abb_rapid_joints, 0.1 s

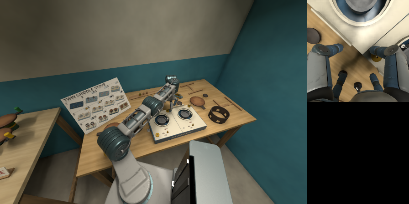R joints 40 78 73 17 -48 90 -101, -15 -595 73, 0 0 -100, 86 50 0, 110, tips 0 -65 158, 56 0 157, 0 64 157, -64 0 158. Torso joints 595. Base. Head -77 42. Camera -43 81 724, 17 -72 -67, -97 -22 0
MoveAbsJ [40.1,78.4,73.2,16.6,-47.6,89.8,-101.1], vmax, fine, tool0;
g_MoveTo 109.8;
Set_thumb [0.0,-64.5,157.8];
Set_index [55.8,0.0,157.5];
Set_middle [0.0,64.3,157.4];
Set_ring [-64.0,0.0,157.6];
Set_torso [595.4];
Set_base [0.0,0.0,0.0];
Set_head [-77.0,42.3];

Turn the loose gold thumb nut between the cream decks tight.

MoveAbsJ [35.0,81.7,73.4,16.6,-48.1,90.1,-98.7], vmax, fine, tool0;
g_MoveTo 109.9;
Set_thumb [0.0,-64.1,157.8];
Set_index [63.5,0.0,157.4];
Set_middle [0.0,64.2,157.4];
Set_ring [-63.8,0.0,157.6];
Set_base [-0.1,0.0,0.0];
